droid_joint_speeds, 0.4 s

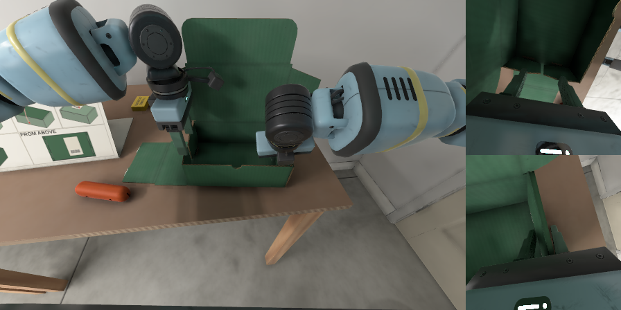R joints 130 28 -97 114 71 -94 85, 517 -123 27, 39 -21 -89, -5 -98 21, 30. L joints 129 30 -84 97 98 -98 -22, 514 119 89, 0 -1 -100, -100 1 0, 63. Torso joints 332. Base. Camera 212 2 371, 67 1 -75, 1 -100 0

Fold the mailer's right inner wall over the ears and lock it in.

[-0.03, -0.01, -0.02, -0.01, -0.03, 0.02, 0.01, 0.74, 0.00, 0.00, 0.00, 0.00, 0.00, 0.00, 0.00, 0.43, 0.000, 0.000, 0.000, 0.000]
